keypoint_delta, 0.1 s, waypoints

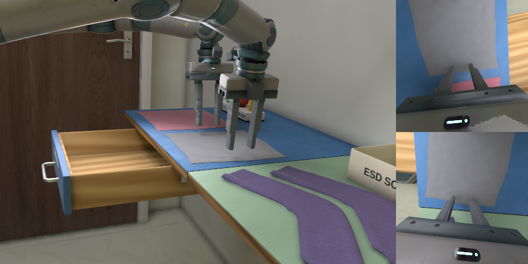R 118 280 920, -4 99 10, 94 0 34, 45. L 45 280 1117, 3 99 -10, -94 0 -34, 45. Base. Camera 1139, 1 27 96, 100 -6 0

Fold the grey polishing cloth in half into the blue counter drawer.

R498529499501500502501500503 L498529501501501500501500501 B499500500
